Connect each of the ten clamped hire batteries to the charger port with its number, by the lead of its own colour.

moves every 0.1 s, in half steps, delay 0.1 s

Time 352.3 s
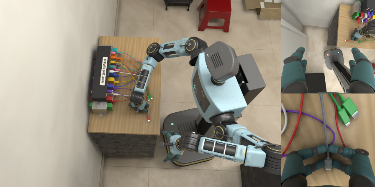C566 R494915408505599512592500461000t519491609i519507609m481514606r481486606e521851472 L530824324467593514500485599112t519566631i519434631m481434631r481566631e621758298

hold
R504500502t500507496i500492494m500494498r500505498
R504492502
R504480502r500506498
R502468502
R502464502r500506497
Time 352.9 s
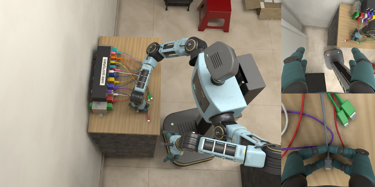C566 R495912409506599512592500461000t519492609i519507609m481514607r481487607e520851472 L530824324467593514500485599112t519566631i519434631m481434631r481566631e621758298

R502470502t500505497i500494495m500496498r500503498
R502480502t500503498i500496497m500499499r500501499
R502490500
Rm500498499
hold
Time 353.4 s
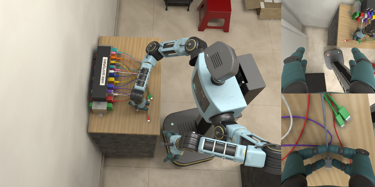C566 R495908409506599512592500461000t519492609i519507609m481515608r481486607e520849473 L530824324467593514500485599112t519566631i519434631m481434631r481566631e621758298

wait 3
R502500502
hold
hold
R502486506498504500500t500504498i500494497m500497499r500503499
R504468510498508502500t500505497i500492495m500495497r500505498
R508440518498516502500
R512418524498524504500t500506496i500492494m500495497r500505497
R509404534496536504500t500507495i500490493m500493496r500506496e497468544
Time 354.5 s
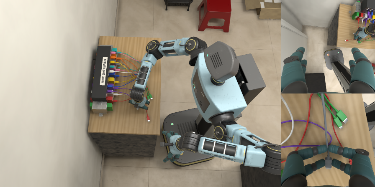C566 R496902410505599511589500455000t519492609i519507609m481514608r481487607e520847477 L530824324467593514500485599112t519566631i519434631m481434631r481566631e621758298

R507398544494544504500i500489492m500491495r500508495e495450554
R501404558494552506500t500509494i500488490m500490493r500509494e501444566
R495416572496556506500t500509493i500486489m500489492r500510493
R486432584496558506500t500510492i500485488m500488491r500512492
R480448594496560506500t500511492i500485487m500487491r500512491
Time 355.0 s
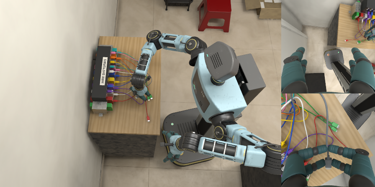C566 R496882421503600505569502427000t519493609i519507609m481514607r481487607e522837491 L530824324467593514500485599112t519566631i519434631m481434631r481566631e621758298

R474464600496560508500i500485487
R472480601498560508500
R466512589500558508500r500512491
R457542573500556508500t500509492i500486488m500488491r500511492
R437554557500554508500t500509493i500487489m500489492r500510493
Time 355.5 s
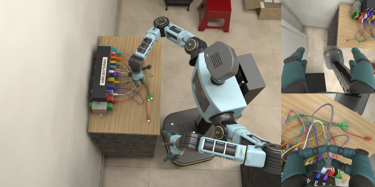C566 R489878442499600502530502405000t519493609i519507609m481513607r481487607e532830505 L530824324467593514500485599112t519566631i519434631m481434631r481566631e621758298

R417548546502550508500i500486488r500511492
R401538534502542508500t500510492i500485487m500487491r500512491
R394532522502534508500
R404530514502522506500
R420528508
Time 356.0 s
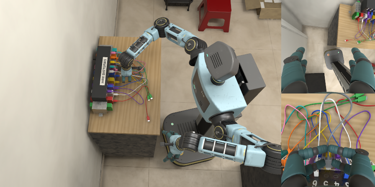C566 R470887450495600503497503400000t519493609i519507609m481513608r481487607e528834500 L530824324467593514500485599112t519566631i519434631m481434631r481566631e621758298

R442526503
R460520499
R478512500
R492506498
Rt500508494i500488491m500491494r500509494
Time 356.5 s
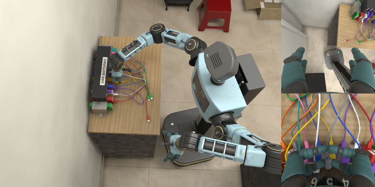C566 R459892451495600504494503400000t519493609i519507609m481513608r481487607e524836494 L530824324467593514500485599112t519566631i519434631m481434631r481566631e621758298

Rt500505497i500492495m500495497r500504498
hold
R502498500
Rr500505497
Rt500506496
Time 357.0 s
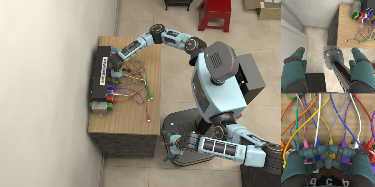C566 R459892451494600504495504400000t519493609i519507610m481514608r481487608e524836494 L530824324467593514500485599112t519566631i519434631m481434631r481566631e621758298

R502496500
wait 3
R496498498500500502500
R492498496498498504500t500505496m500495497
R490500496r500504497
R490500498i500493495m500496497
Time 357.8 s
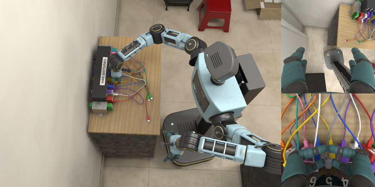C566 R458892451493600503495503400000t519493609i519507610m481514608r481487608e524836494 L530824324467593514500485599112t519566631i519434631m481434631r481566631e621758298

R488500500t500505497r500504498
R490500502
R492500502
R494500502
Rt500505496i500492494m500494496
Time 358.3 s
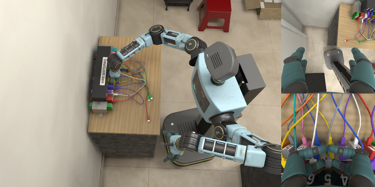C566 R456892451492600503496503400000t519493609i519507610m481514608r481487607e523837493 L530824324467593514500485599112t519566631i519434631m481434631r481566631e621758298

Rt500506496i500491494m500493496r500506497
Rt500507495i500490492m500492495r500507496
Rt500508494i500489491m500491494r500508495
Ri500488490m500490493r500509494
Ri500487490
R498500500t500512490i500483484m500485488r500514489
R494500500t500514487i500480479m500481483r500518485
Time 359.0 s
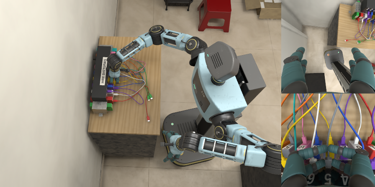C566 R455892451492600503496503400000t519493609i519507609m481513608r481487607e523837492 L530824324467593514500485599112t519566631i519434631m481434631r481566631e621758298

R490500500i500479479
R488500502i500480480r500518485
R486502502
R484502502
R484502502
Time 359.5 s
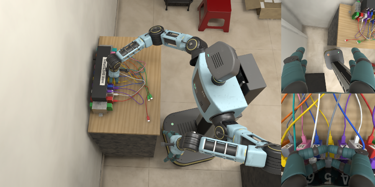C566 R454892451492600503496503400000t519494608i519506608m481513608r481488607e522837491 L530824324467593514500485599112t519566631i519434631m481434631r481566631e621758298

hold
hold
hold
hold
hold
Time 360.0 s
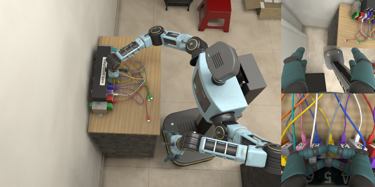C566 R454892451492600503495503400000t519494608i519506608m481513608r481488607e521837491 L530824324467593514500485599112t519566631i519434631m481434631r481566631e621758298

R494500500i500481481m500482484r500517485
R496500500t500508493i500487488m500486490r500513491
R500500500t500498498i500500497m500495497r500504498
R502500500t500492501i500509501m500502501r500498502
R502500500t500491501i500510501m500502501r500497502
R502500500t500492502i500510502m500502501
R502498500t500497501i500505501r500498502
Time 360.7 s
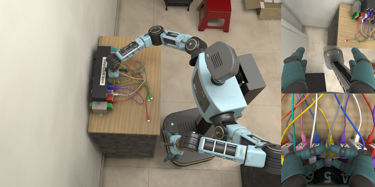C566 R454892451492600503495503400011t519486609i519513609m481515609r481486608e522837492 L530824324467593514500485599112t519566631i519434631m481434631r481566631e621758298

R506494500i500501500
R512484500t500501500r500498502
R524472498500498500500t500499500i500501500m500502500r500497502
R544462493500488498500i500501500r500498501
R562460485500474496500m500501500r500499500
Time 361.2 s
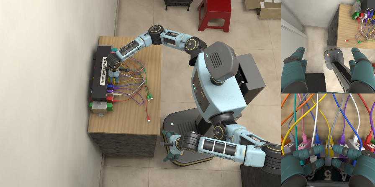C566 R456889450492600503496503400017t519484609i519517609m481516609r481483610e523835494 L529824324467593514500485599112t519566631i519434631m481434631r481566631e621758298

R577470476500456492500r500500499
R583484468500440490500
R583496466500430488500
R579502466502424488500
R577508464504420488500
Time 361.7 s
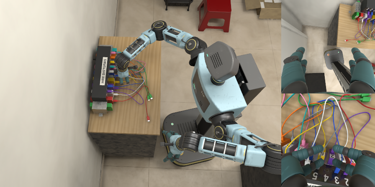C566 R472884445496600501534503406018t519483609i519517609m481517609r481483609e527834499 L530824324467593514500485599112t519566631i519434631m481434631r481566631e621758298

R575510465506418488500
R573512465506416488500e496500494
R569514467508416488500e492500492
R569518467508416490500
R569522467510418492500
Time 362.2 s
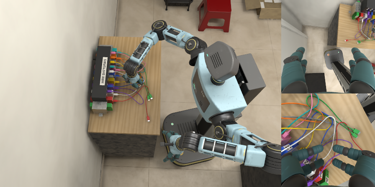C566 R487887437502600507582502443018t519483609i519517609m481517609r481483609e526834498 L530824324467593514500485599112t519566631i519434631m481434631r481566631e621758298

R569524467510418494500
R569526467512420496500
R571528467512422496500
R573528465510424498500
R575530465510430498500
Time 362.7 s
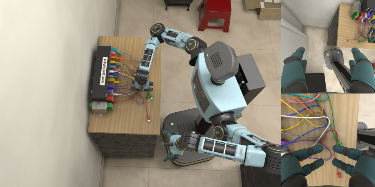C566 R502893430499599516600501501018t519483609i519517609m481517609r481483609e525838494 L530824324467593514500485599112t519566631i519434631m481434631r481566631e621758298

R573528467508440500500
R561524473506458500500
R546518479504474500500
R530510489
R514504494
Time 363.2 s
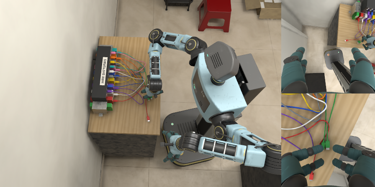C566 R515898424492598520593500536018t519483609i519517609m481517609r481483609e524843489 L530824324467593514500485599112t519566631i519434631m481434631r481566631e621758298

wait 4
R502500502
hold
hold
R500510512
R498522522
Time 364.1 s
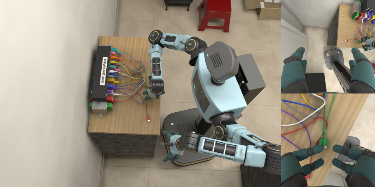C566 R516899424492598520593500537018t519483609i519517609m481517609r481483609e524843489 L530824324467593514500485599112t519566631i519434631m481434631r481566631e621758298

R497540538498502500500
R495552548
R497554540
R499550526500502500500
R500538512
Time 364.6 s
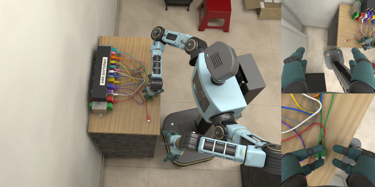C566 R515908431493598519593500536018t519483609i519517609m481517609r481483609e529842496 L530824324467593514500485599112t519566631i519434631m481434631r481566631e621758298

R500528504
hold
hold
R504506502r500498503
hold
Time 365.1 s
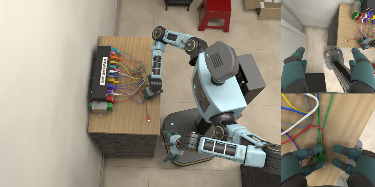C566 R514912432493598519594500535018t519483609i519517609m481517609r481485606e529842496 L530824324467593514500485599112t519566631i519434631m481434631r481566631e621758298

Rr500497505
hold
Rr500496506
R506504498r500495506
R510504488r500495507
R514506476r500494507
R517506464
R517506458r500493508
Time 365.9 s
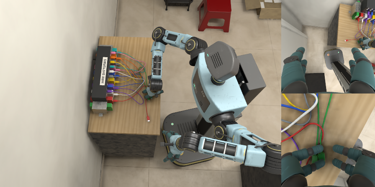C566 R516912430493598518594500535018t519483609i519517609m481517609r481486607e528844493 L530824324467593514500485599112t519566631i519434631m481434631r481566631e621758298

R517506456502500500500r500492507
R515504456r500495504
R517504456
R517504454
R517504454502500500500
